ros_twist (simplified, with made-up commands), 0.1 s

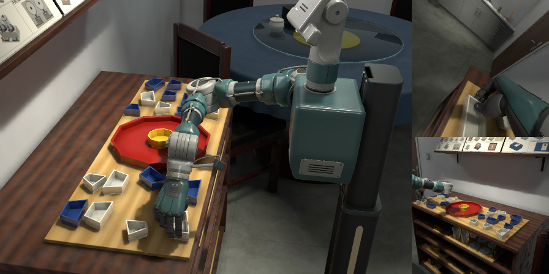R 378 172 43, 1 0 -100, 8 100 0, 0, tips 15 41 125, 24 54 126, 6 54 126, -10 40 64, -21 39 57. Base. Camera 174 1239 944, 11 -86 -49, -99 -14 3

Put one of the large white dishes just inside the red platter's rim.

twist: {linear: {x: -0.002, y: -0.002, z: 0.102}, angular: {x: 0.00, y: 0.00, z: 0.00}}
gripper: {position: 0.000}
thumb: {thumb_x: 0.000, thumb_y: 0.000, thumb_z: 0.000}
index: {index_x: -0.004, index_y: -0.013, index_z: -0.001}
middle: {middle_x: 0.000, middle_y: 0.000, middle_z: 0.000}
ring: {ring_x: 0.000, ring_y: 0.000, ring_z: -0.013}
little: {little_x: 0.000, little_y: 0.000, little_z: 0.000}
cmd_vel: {linear: {x: 0.000, y: 0.000}, angular: {z: 0.00}}
